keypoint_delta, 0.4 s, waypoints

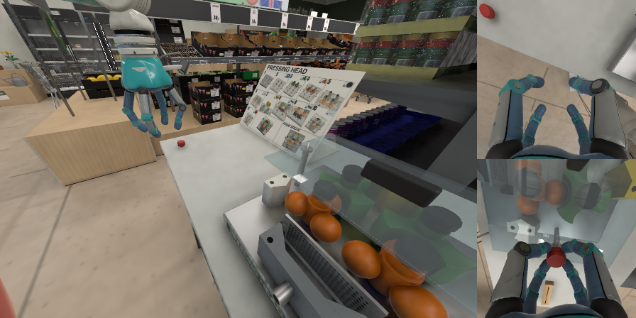R 301 151 46, -1 100 -1, 100 1 -6, 27, tips 0 -20 122, 19 0 123, 0 20 123, -21 0 122. L -170 133 328, 1 100 0, 99 -1 15, 54, tips 0 33 123, 33 0 123, 0 -34 123, -33 0 123. Base. Head 30 34. Camera 1131, 0 56 83, 100 0 0

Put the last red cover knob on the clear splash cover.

R505473497490501499509501499t500494500i507500500m500506500r494500500 L475553582483500525517499478t500497500i498500500m500503500r502500500 B500500500 E499500
